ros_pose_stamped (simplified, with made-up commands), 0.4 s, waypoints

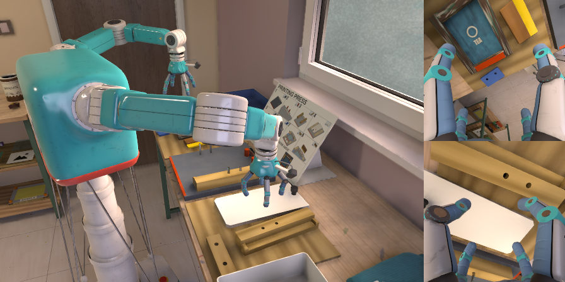R 391 -445 113, 0 0 -100, -83 56 0, 87, tips 0 -50 123, 50 0 123, 0 50 123, -50 0 123. L 470 211 235, 0 0 -100, 0 -100 0, 126, tips 0 73 123, 73 0 123, 0 -73 123, -73 0 123. Base. Camera -134 -1009 703, 46 75 -48, 84 -54 -3
right_pose: {position: {x: 0.3909, y: -0.4455, z: 0.1130}, orientation: {x: 0.471, y: -0.882, z: 0.001, w: 0.000}}
right_gripper: {position: 0.0865}
right_thumb: {thumb_x: 0.0000, thumb_y: -0.0501, thumb_z: 0.1231}
right_index: {index_x: 0.0500, index_y: 0.0000, index_z: 0.1233}
right_middle: {middle_x: 0.0000, middle_y: 0.0498, middle_z: 0.1231}
right_ring: {ring_x: -0.0499, ring_y: 0.0000, ring_z: 0.1233}
left_pose: {position: {x: 0.4702, y: 0.2105, z: 0.2354}, orientation: {x: 1.000, y: 0.000, z: -0.001, w: 0.000}}
left_gripper: {position: 0.1261}
left_thumb: {thumb_x: 0.0000, thumb_y: 0.0727, thumb_z: 0.1231}
left_index: {index_x: 0.0728, index_y: 0.0000, index_z: 0.1231}
left_middle: {middle_x: 0.0000, middle_y: -0.0728, middle_z: 0.1231}
left_ring: {ring_x: -0.0728, ring_y: 0.0000, ring_z: 0.1231}
base: {forward: 0.0000, left: 0.0000, turn_left: 0.000}

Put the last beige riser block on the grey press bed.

right_pose: {position: {x: 0.3843, y: -0.5087, z: 0.0718}, orientation: {x: 0.310, y: -0.951, z: -0.001, w: 0.000}}
right_thumb: {thumb_x: 0.0000, thumb_y: -0.0502, thumb_z: 0.1231}
right_index: {index_x: 0.0504, index_y: 0.0000, index_z: 0.1232}
right_middle: {middle_x: 0.0000, middle_y: 0.0506, middle_z: 0.1230}
right_ring: {ring_x: -0.0508, ring_y: 0.0000, ring_z: 0.1230}
left_pose: {position: {x: 0.4705, y: 0.2106, z: 0.2356}, orientation: {x: 1.000, y: 0.000, z: 0.000, w: 0.000}}
base: {forward: 0.0001, left: 0.0000, turn_left: 0.000}
